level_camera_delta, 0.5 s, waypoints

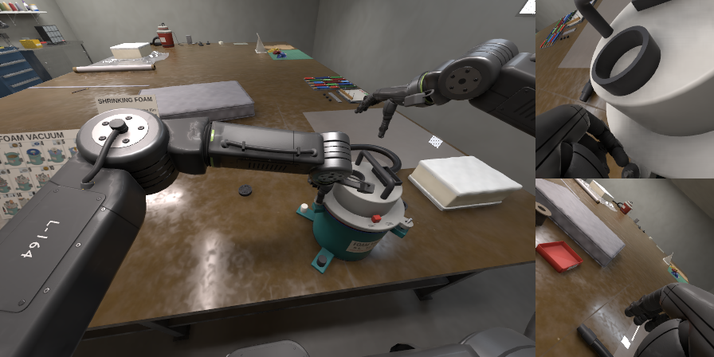R 272 215 452, -9 97 24, -33 -26 91, 81, tips 13 -10 103, 18 89 104, 3 90 105, -11 90 102, -24 88 86. L 141 367 319, -7 99 -7, -37 -9 -92, 6, tips 15 -25 91, 15 -50 92, 6 -37 55, -9 -35 49, -18 -34 44. Base. Head -8 43. Camera 568, 0 68 73, 100 0 0

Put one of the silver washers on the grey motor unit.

R500500500500500500500t500500500m500500500r500500500 L500501500500500500509t499508500i499490500m500501503r500500502l500500501 B500500500 E501500
